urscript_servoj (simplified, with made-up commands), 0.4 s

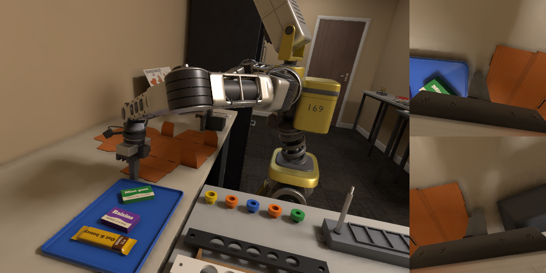R joints 96 48 -117 106 -94 69 -122, 422 -229 876, 0 -4 -100, -1 -100 4, 0. L joints 98 63 -120 99 -92 68 -145, 428 351 874, 0 3 -100, -1 -100 -3, 0. Torso joints 431. Base. Camera 7 909 1277, 31 -89 -34, -93 -36 9
right: servoj([1.6683, 0.8400, -2.0382, 1.8431, -1.6379, 1.2101, -2.1268])
right: rq_move(255)
left: servoj([1.7068, 1.1013, -2.0894, 1.7281, -1.5971, 1.1909, -2.5297])
left: rq_move(255)
set_torso([0.431])
set_base([0.000, 0.000, 0.0000])

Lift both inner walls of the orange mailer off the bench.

right: servoj([1.7082, 0.8042, -2.0793, 1.8462, -1.6105, 1.1878, -2.1020])
left: servoj([1.7284, 1.0837, -2.1031, 1.7459, -1.5918, 1.1934, -2.5059])
left: rq_move(254)
set_torso([0.423])
set_base([0.000, 0.000, -0.0004])
